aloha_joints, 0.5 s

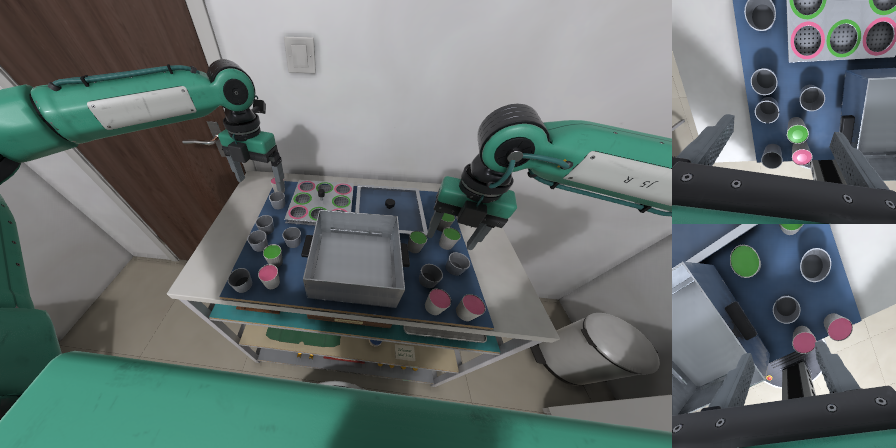R joints 100 50 -87 126 -78 95 -87, 448 -193 212, -1 0 -100, -30 -95 0, 67. L joints 109 49 -100 104 104 -91 41, 567 248 227, -1 0 -100, -23 -97 0, 105. Torso joints 657. Base. Camera 135 9 567, 67 7 -74, 11 -99 0
[1.905, 0.852, -1.745, 1.821, 1.808, -1.597, 0.721, 0.96, 1.750, 0.880, -1.520, 2.192, -1.363, 1.658, -1.514, 0.61, 0.657, 0.000, 0.000, 0.000]

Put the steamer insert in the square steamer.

[1.781, 0.617, -1.754, 1.537, 1.744, -1.511, 0.420, 0.42, 1.632, 1.027, -1.625, 2.100, -1.545, 1.547, -1.421, 0.61, 0.657, 0.000, 0.000, 0.000]
